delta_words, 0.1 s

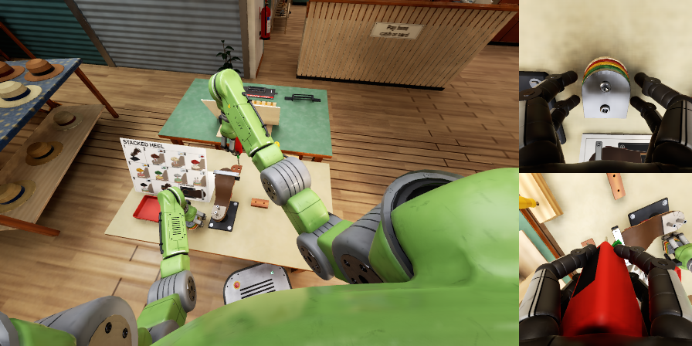R -93 528 463, 0 100 0, -50 0 -86, 20, tips 20 -18 146, 18 18 145, -18 17 145, -18 -18 145. L -324 838 265, 0 100 0, -99 0 16, 72, tips 19 44 146, 18 -44 146, -18 -44 146, -18 44 146. Base. Camera 859, 0 84 54, 100 0 0

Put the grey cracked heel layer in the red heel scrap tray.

R up 1 close 15t499522490i500468484m503469483r500532484 L left 1 up 9t500500500i500500500m500500500r500501500 B500500500
